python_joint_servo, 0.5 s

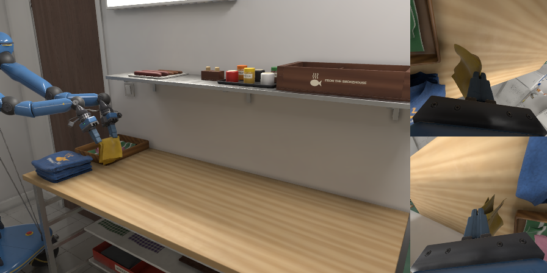R joints -26 52 43 -21 -71 -43, 759 28 186, 51 -13 -85, -80 28 -53, 2. L joints 0 52 41 24 -69 -118, 798 128 182, 40 -38 -83, 80 -30 53, 4. Torso joints 737. Base. Camera 1702 -1447 724, -23 93 -30, 97 23 -2
right.servo_j([-0.449, 0.900, 0.758, -0.368, -1.237, -0.747])
right.gripper.move(0.002)
left.servo_j([-0.005, 0.907, 0.721, 0.421, -1.206, -2.056])
left.gripper.move(0.004)
torso.move(0.737)
base.move(0.000, 0.000, 0.000)

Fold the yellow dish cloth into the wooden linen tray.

right.servo_j([-0.444, 0.885, 0.792, -0.361, -1.249, -0.756])
right.gripper.move(0.001)
left.servo_j([-0.011, 0.900, 0.740, 0.414, -1.213, -2.045])
left.gripper.move(0.006)
base.move(0.040, 0.123, -0.002)
